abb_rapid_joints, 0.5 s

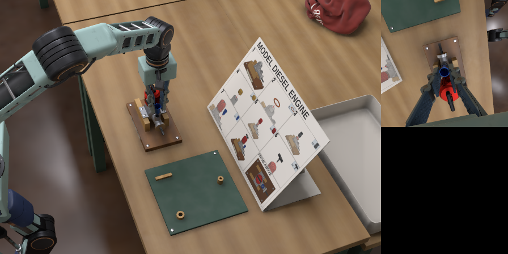R joints 10 44 46 91 145 -60 125, 532 193 129, 0 0 -100, -98 -19 -1, 20. Torso joints 399. Base. Camera 366 -933 1382, 15 63 -76, 98 -18 5
MoveAbsJ [10.3,43.7,46.3,91.4,144.9,-60.0,124.8], vmax, fine, tool0;
g_MoveTo 20.4;
Set_torso [398.7];
Set_base [0.0,0.0,0.0];

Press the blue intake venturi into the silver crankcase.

MoveAbsJ [10.1,44.4,45.7,91.9,144.3,-58.8,125.1], vmax, fine, tool0;
g_MoveTo 12.1;
